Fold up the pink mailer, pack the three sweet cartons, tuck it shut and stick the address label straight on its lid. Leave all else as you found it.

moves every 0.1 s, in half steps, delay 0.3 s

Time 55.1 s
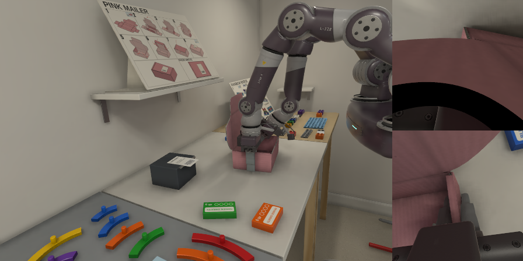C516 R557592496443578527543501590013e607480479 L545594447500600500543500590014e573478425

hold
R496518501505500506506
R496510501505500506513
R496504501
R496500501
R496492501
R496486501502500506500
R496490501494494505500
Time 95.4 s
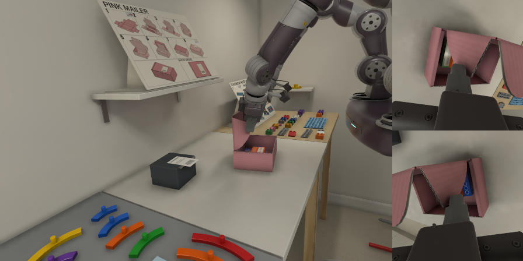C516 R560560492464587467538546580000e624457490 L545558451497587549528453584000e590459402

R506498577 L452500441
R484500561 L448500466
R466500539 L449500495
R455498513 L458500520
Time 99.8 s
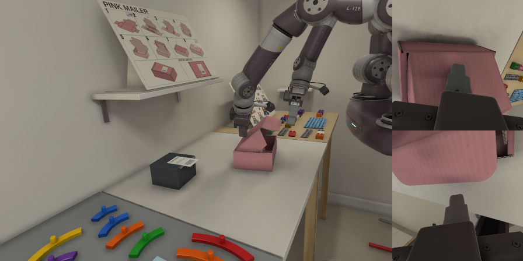C516 R584562464468589468532542585000e640451477 L543568469507585552535449578000e580471413

L504504499
hold
R500498500 L504504499
R492500496 L510504500
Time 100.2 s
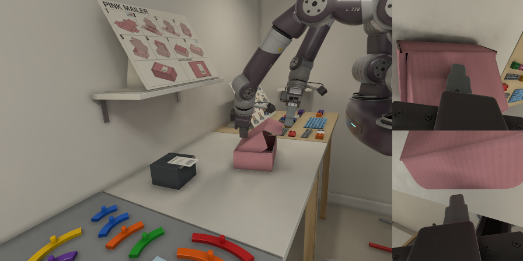C516 R580562460469590468531541586000e636451475 L543569469507585552535449578000e580472413

R487506492 L514504502
R491516494 L513502501
R498524497
R496528501
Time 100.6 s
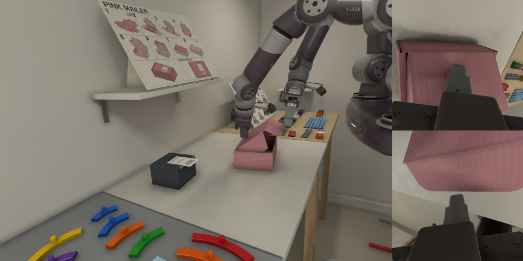C516 R579562459469589468531542586000e636451475 L544569470507585552536449578000e580472413

R491530504 L504502499
R487524507
R487518507
R486512508
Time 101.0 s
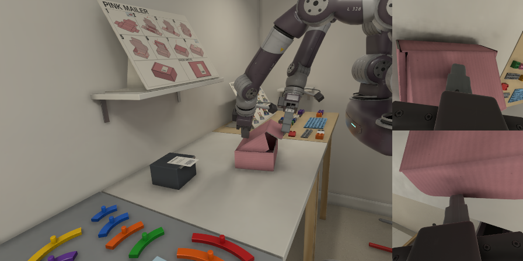C516 R577568459469589467531542585000e632455475 L545569470507585552535449578000e581471413

R485510506
R483506507
R483504507
R481504508
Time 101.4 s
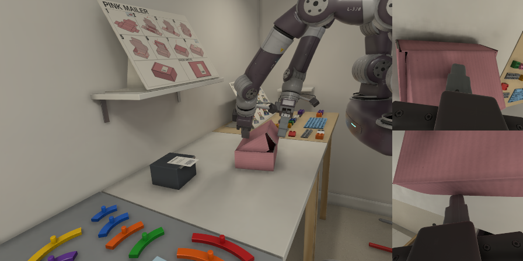C516 R574572460469589467531542585000e628459476 L545569470507585553535449578000e581471413

R483504507
R492510503 L506506498
R506518498 L509510496
R510516497 L509512496
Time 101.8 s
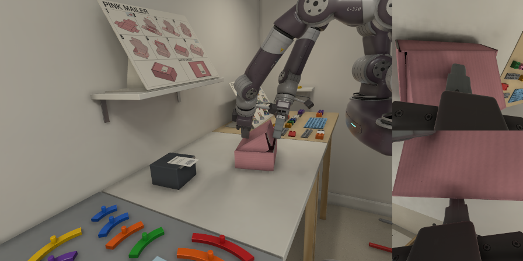C516 R570574462469589467531542585000e624461477 L545569470507585553535449578000e581471413

R512510496 L509512496
R520502490 L512512496
R529492492 L514512495
R520472518 L514512495
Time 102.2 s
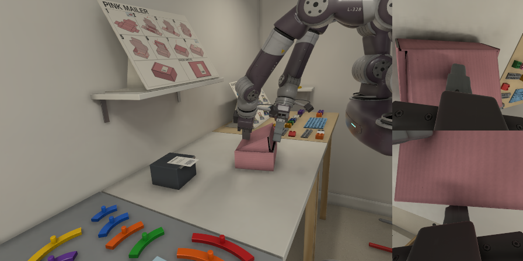C516 R571577462469589467531542585000e623463477 L546571469507585553535448578000e581472413

R504456546 L512512496
R487468561 L509514496
R474492563 L511514495
R473518542 L508512497
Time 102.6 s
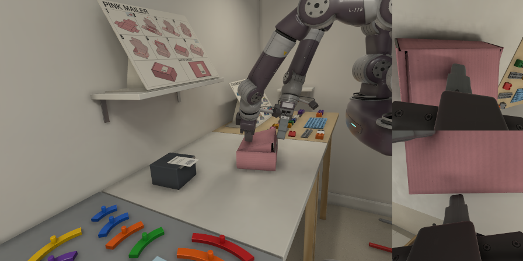C516 R575573464468589468531542585000e627461477 L548573469507585553535448578000e581473413

R478534518 L506508498
R489534505 L503506498
R498526501 L503498498
R502516499 L499470491
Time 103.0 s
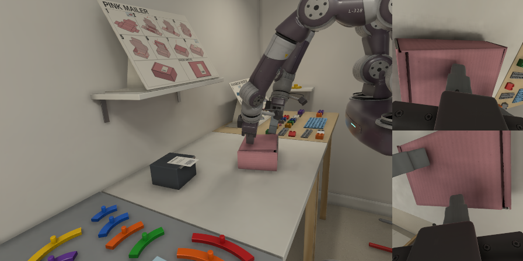C516 R570573475469589467531542585000e624460483 L549575468507585553535448578000e582474413

R502510499 L489438481501500502528
R502504499 L477432462
R501498502502500499500 L466444446
R501470509508500487500 L459452440
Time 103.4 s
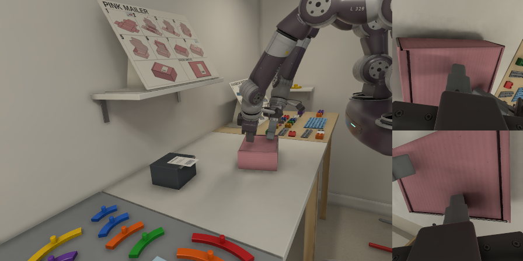C516 R569579475469589467531542585000e620465484 L548571467507585553535449578000e582472412

R500442520516500478516 L459454440
R496444542518498474500 L467462450
R497460564520498473500 L479472464
R496468577522500472500 L489484481
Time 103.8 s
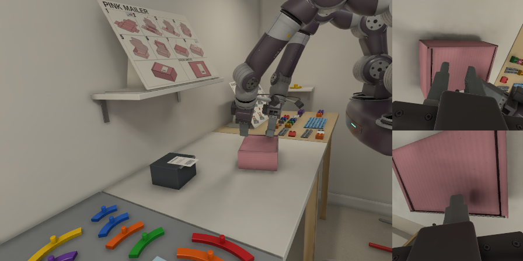C516 R569574476474592471533537587000e619463484 L541559456507584553536448578028e583465405

R495470578522500472500
R496474567523500471500
R500480547523500474500
R500488524515500484500
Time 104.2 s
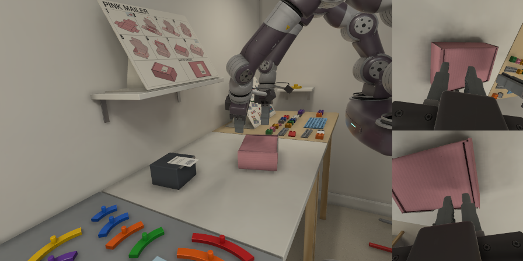C516 R567566490493599484537517591016e617456485 L537555449507585553536448578028e583463400

hold
hold
hold
L474498499480480497500
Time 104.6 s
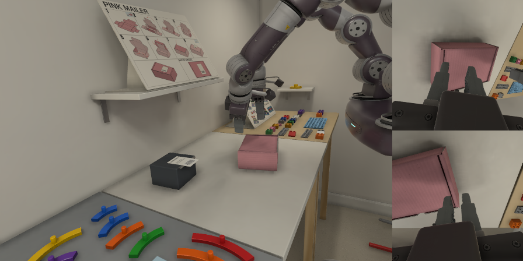C516 R567563498508600496538500592016e613458486 L536555449507585553536449578028e583463400

L448498496464462494500
L436496494458454496500
L436496494459454498500
L436496494458456500500
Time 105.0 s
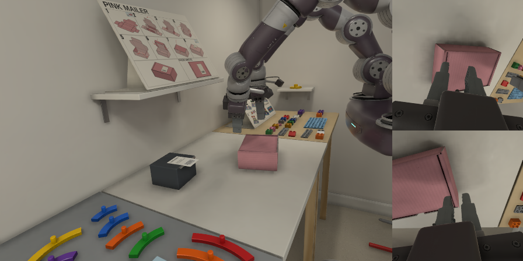C516 R567563498508600497538500592016e613458486 L531555449503591542523459588028e581462403

L438498493460456502500
L438498493479456512500
L438496493500460524500
L439494490515462531500
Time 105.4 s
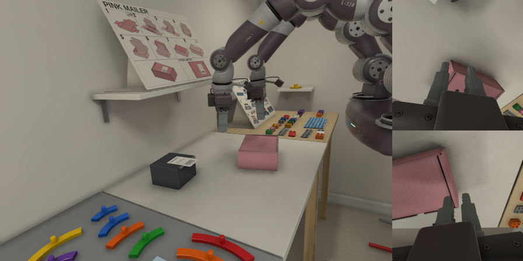C516 R567563498508600497538500592016e613458486 L519554448496599515495484599028e576465409

L439496487523462535500
L445500478527462537500
L453502470529464536500
L477504455531464537500
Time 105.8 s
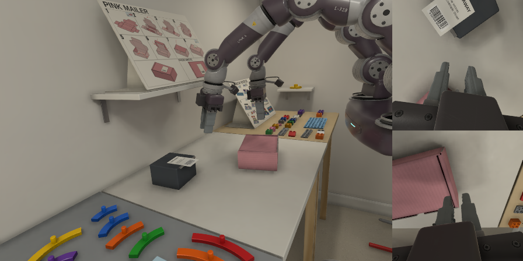C516 R567563498508600497538500592016e613458486 L503554446472595514466476591028e574467410

Re498500501 L503508443533464535500e536496464
Re498498501 L521514440535468534500e539506465
L526520444535470534500
L520532453536474533500
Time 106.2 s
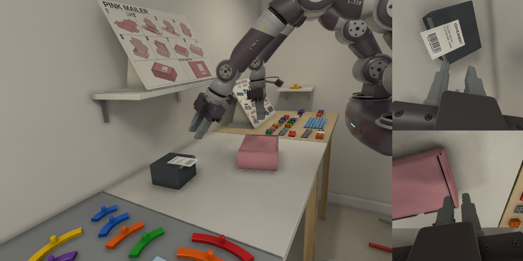C516 R567563498509600497538500592016e613458486 L497555439447582522455451574028e577466406

L515546462538480532500
L509554479541492530500
L507558490543500526500
L505548496545504524500
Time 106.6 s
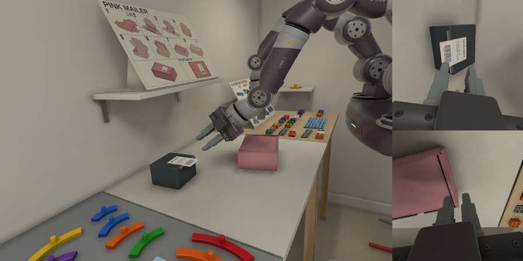C516 R567563498508600497538500592016e612458486 L502561428424559528457423547028e582469400

L504534499541508522500
L504518499525506514500
L502504499509502506500
hold
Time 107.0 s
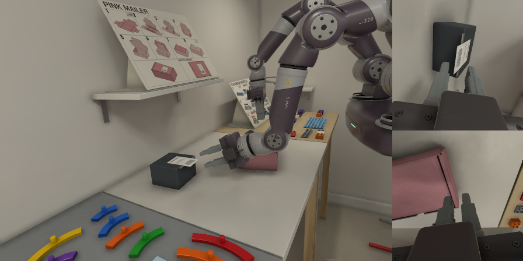C516 R567563498508600497538500592016e612458486 L503573426416533543473406519028e574487397

hold
L473502517500500500497
L447506533500500500492
L449506532
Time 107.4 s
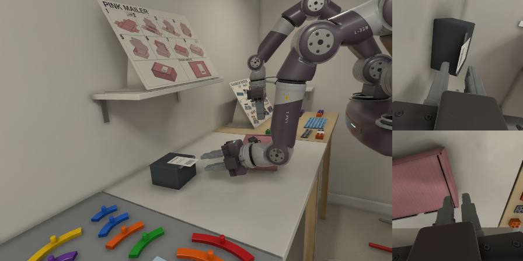C516 R567563498509600497538500592016e612458486 L503574426415526547477403512028e571494395

L466500522
R503498500 L487498509
hold
L502498499
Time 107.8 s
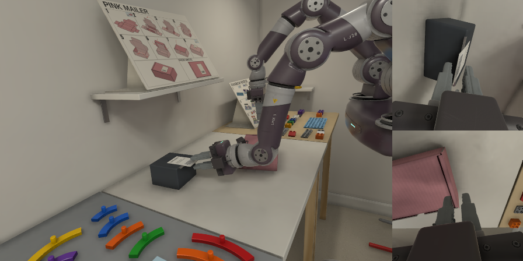C516 R566563498509600497538500592016e612458486 L493576432415526547477403512020e568498399

L502498499500500500480
hold
hold
hold
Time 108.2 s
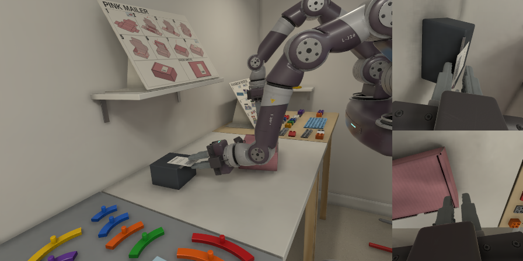C516 R567563498508600497538500592016e612458486 L492576432415526547477403512020e567498399

hold
L502502499499500498500
hold
L506494498
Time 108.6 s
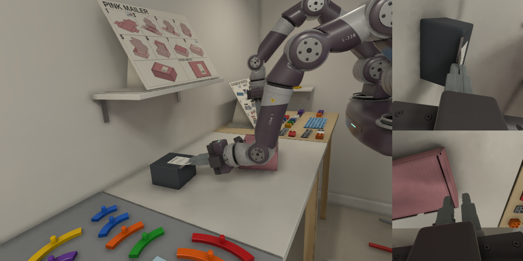C516 R567563498509600497538500592016e612458486 L492575433415525547478403512000e567498399

L511484495
L530466483
L548452475
L553450474
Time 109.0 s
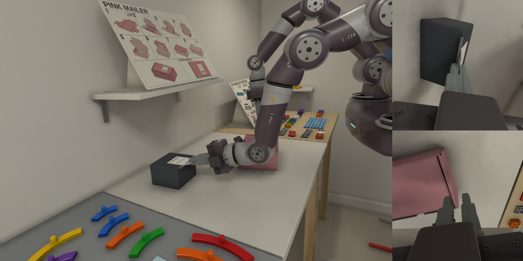C516 R566563498509600497538500592016e612458486 L493574432416526547477403513000e568496398

L547456476
L528472485
hold
hold
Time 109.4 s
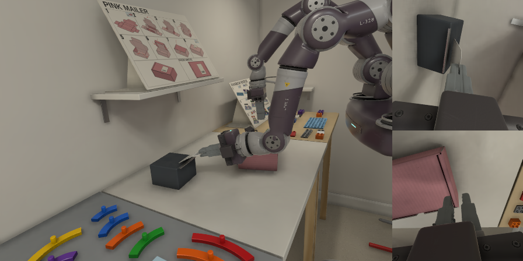C516 R567563498509600497538500592016e612458486 L503564426415526547477403513000e575485395

hold
L534490527498498497500
L566484551496496491500
L580480563495494489500
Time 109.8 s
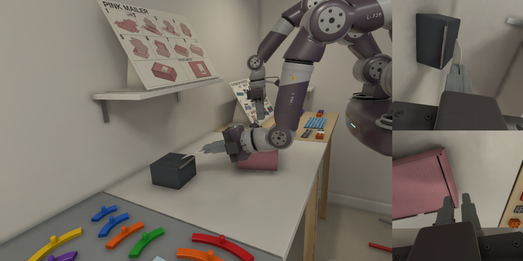C516 R567563498509600497538500592016e612458486 L504563426415526547477403513000e576484394

L578480564495494489500
L576482564495494489500
L574484562493494487500
L574486562493494487500
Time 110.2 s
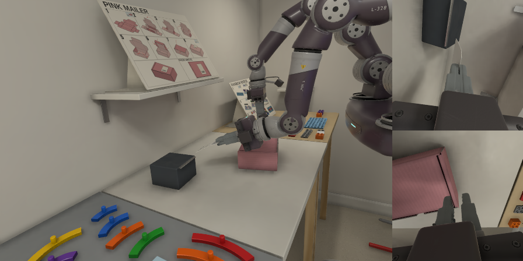C516 R567563498509600497538500592016e612458486 L517560436416533543471405515000e584477401

R498500497 L578490564496494488500
R473512490500496500500 L578494564496494488500
R448522483500490500500 L577498563493494487500
R461518486 L576502564493494487500
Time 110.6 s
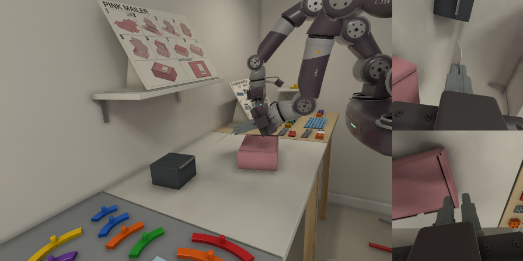C516 R567563498509600497538500592016e612458486 L533558450417542537462409517000e597469411

R485506493 L578504564496494488500
L580504563496496488500
L576510561496496491500
L553522543
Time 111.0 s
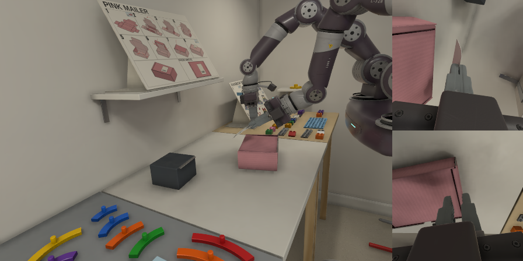C516 R559567496510600497534499594016e606463485 L550558463420551531453414518000e607466419

L530530525
R499500498 L511522509
hold
hold
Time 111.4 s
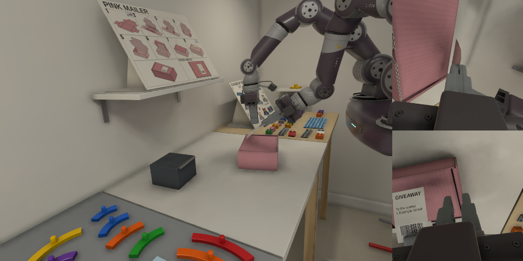C516 R559566496509600497534500594016e606463485 L563561474421555528448417519000e615467428

hold
hold
hold
R498506477499500496500 L507508500499500498500
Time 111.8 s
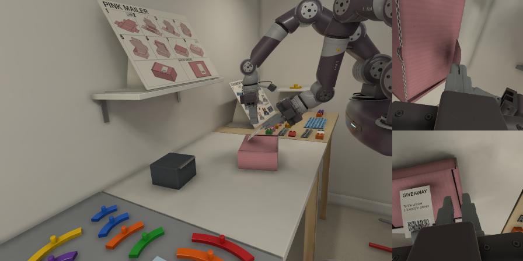C516 R559567496509600497534500594016e606463485 L564563475422555528448417519000e615469431

R493514453496500491500 L513520501499500496500
R482524434 L518532497
R475534424 L520540493
R480542438 L515536494500500500500
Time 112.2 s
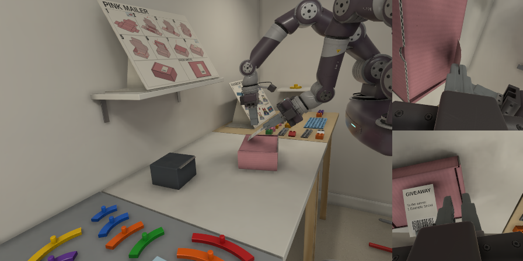C516 R559568493511599496534500594016e605464485 L565565475422556528447417519000e616469431

R488544459 L511530495
R494534482 L506518495
R498520494
R502510499 L502498499
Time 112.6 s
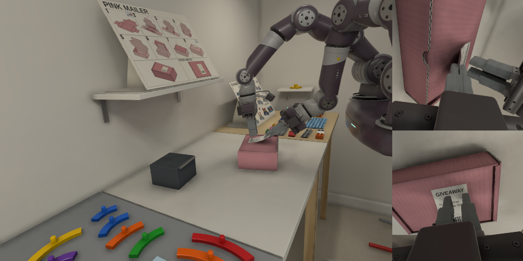C516 R554576479513599496534499594016e599470478 L568573474423557528446418519000e617475435

R502508499500500500500 L502498499500500500510
L502498499500500500509
L502496499
hold
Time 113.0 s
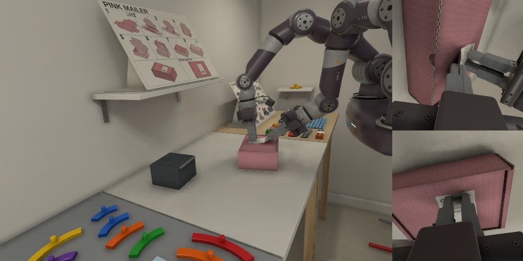C516 R554579478513599495534500594016e597473477 L568574474423557528446418519000e617477436

hold
L502498499
L508496497498500497500
L517496493494500485500
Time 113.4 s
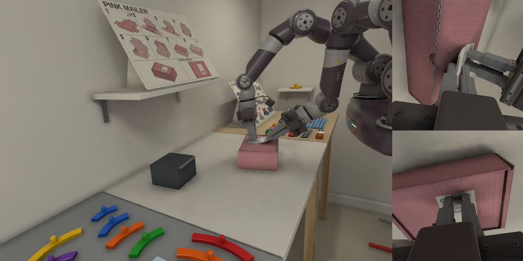C516 R554579478513599495534500594016e597473477 L569574474423557528446418519009e617476436

L528496487490500473500
L540498484488500467500
L546504482488498467500
L537524486491500474500
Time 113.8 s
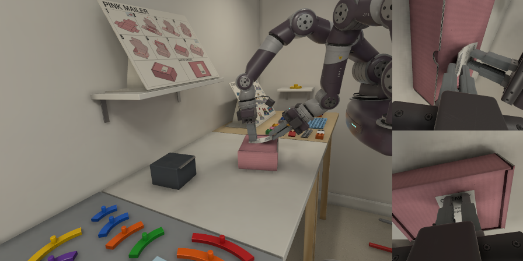C516 R554579478513599495534500594016e597473477 L571574473427563526440423522009e617474435

R503508498 L523544491494500485500
R511508495 L505560494
R521508492499500498500 L494562495
R533508488498500494500 L494540495502500499500
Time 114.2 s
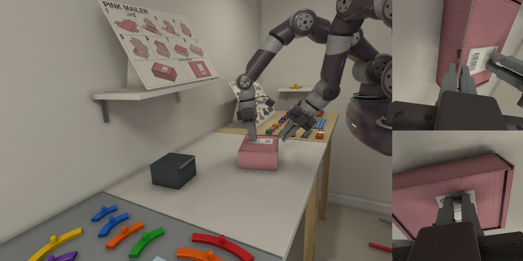C516 R554579478513599496534500594016e597473477 L579577470442579521426438527009e617467432

R537508486497500490500 L498516497
R538508487496500488500
R539508486496500488500
R542508487496500488500
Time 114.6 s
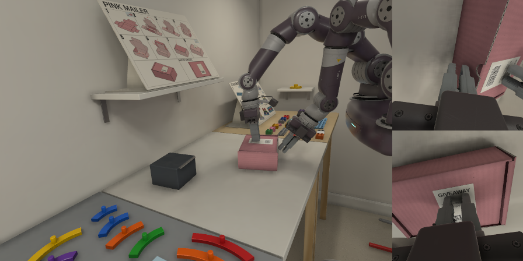C516 R557579477514599495534500594016e598472477 L579587469443580520425440527008e616475436

R544508486495498486500
R539508486496498488500
R538508487497500490500
R536508489497500490500
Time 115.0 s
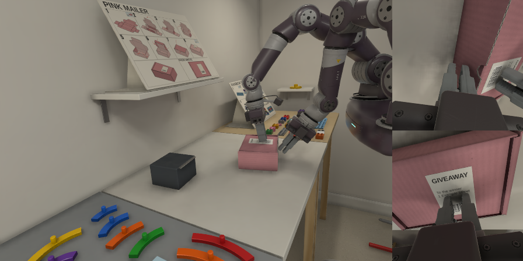C516 R564579474520598493534500594016e599470476 L579587469443580520425440527008e616476436

R532508489496500491500
R529508492497500492500
R524506492
R516496496
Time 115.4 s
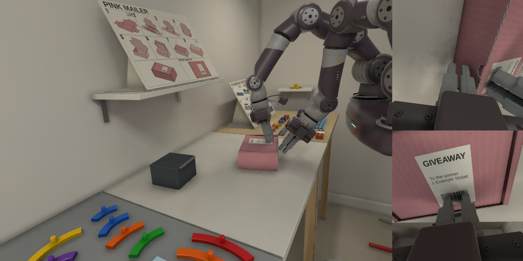C516 R569579472525597491534500594016e600469475 L579587469443580520425440527008e616476436

R507480500 L498496494
R499450516497500507500 L493482463
R497430534497502517524 L490466431
R504438556495502521500 L484458416
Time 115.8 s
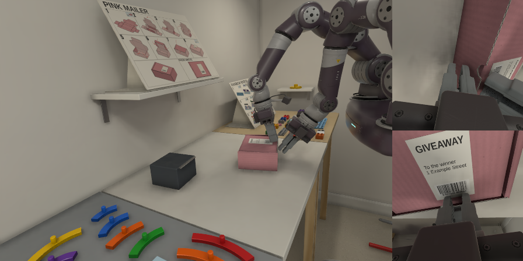C516 R572579471527596490534500594016e601469475 L579587469443580520425440527009e616476436

R511456576495502521500 L475456414
R512466588496502522500 L467450423
R510470586498502521500e528486525 L462442434e483444438
R509474570498500521500e521492519 L461434439e484436447
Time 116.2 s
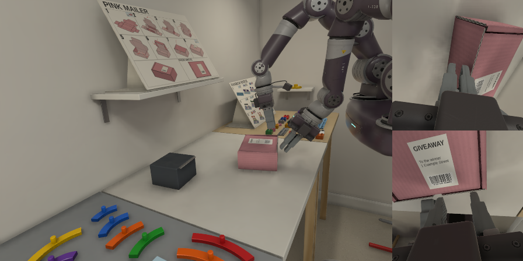C516 R572566481515598487535507594040e610459479 L576580455443580521425440527009e614469426

R507480551498500521500 L462432444498500501531
R505488528501502514500 L469444453
R503496508501502504500 L478460466
L489478481
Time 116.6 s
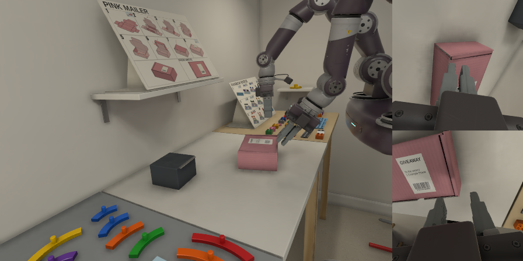C516 R574560498499599484534516593040e620454488 L567567441444580521425440527014e611457412

hold
hold
hold
hold
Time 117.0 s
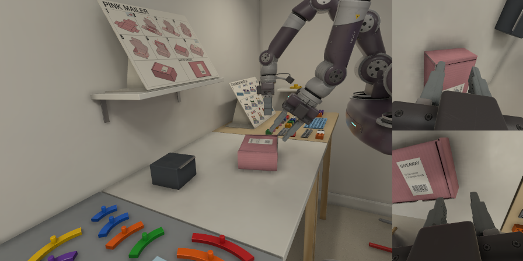C516 R574559500494599484534517592040e623452490 L563560435443580521425440527040e612451402

hold
R502498496
hold
hold
hold
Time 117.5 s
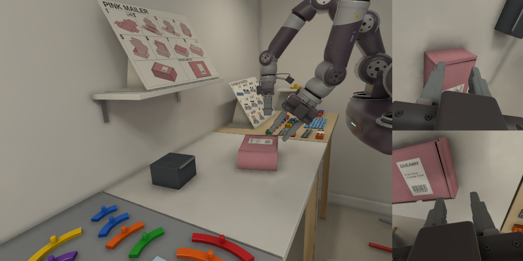C516 R574559500495599484534517593040e623452490 L563560435443580520425440527040e612451402

hold
hold
hold
hold
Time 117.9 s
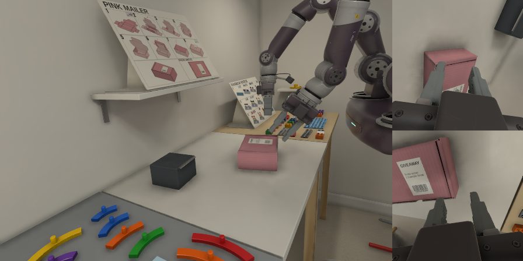C516 R574559500495599484534517593040e623452489 L563560435443580520425440527040e612451402

hold
hold
hold
hold
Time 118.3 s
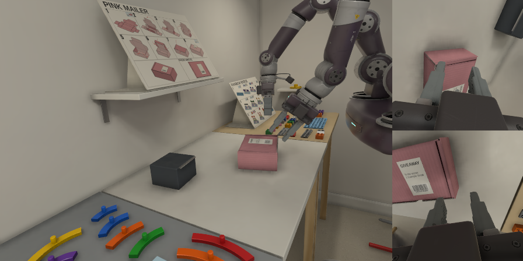C516 R574559500495599484534517593040e623452489 L563560435443580520425440527040e612451402

done
